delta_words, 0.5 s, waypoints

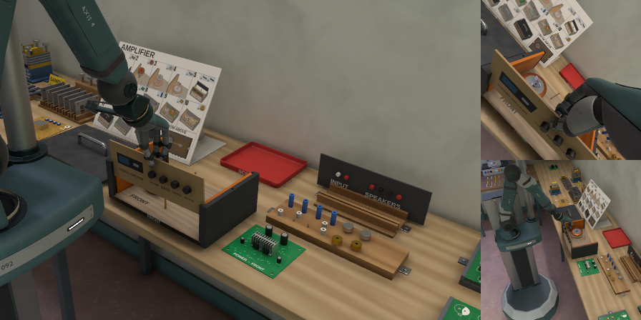R -171 552 996, 2 100 -6, 51 4 86, 0, tips 15 40 124, 21 54 125, 5 53 124. Base. Camera 722, 2 48 88, 100 -5 0

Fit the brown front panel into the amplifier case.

R right 2 down 61 near 2 tipaway 0t500517493i500490496m500492496 B500500500
